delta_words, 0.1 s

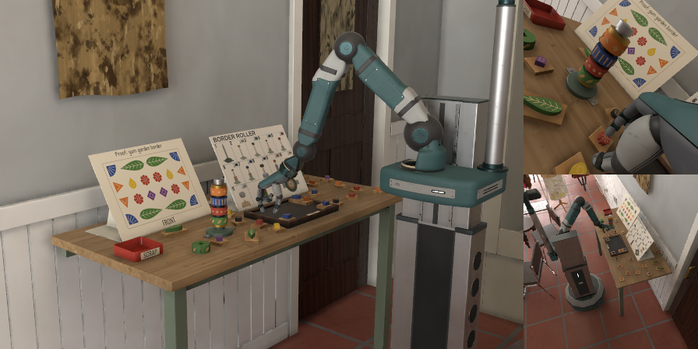R 24 600 2085, -2 100 -2, -91 -1 41, 17, tips 15 24 125, 15 69 126, 6 43 73. Base. Camera 674, 0 23 97, 100 0 0

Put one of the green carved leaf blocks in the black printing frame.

R left 34 near 46 tipaway 4 ccw 12 tipright 1 open 1t500500500i500500500m500500501
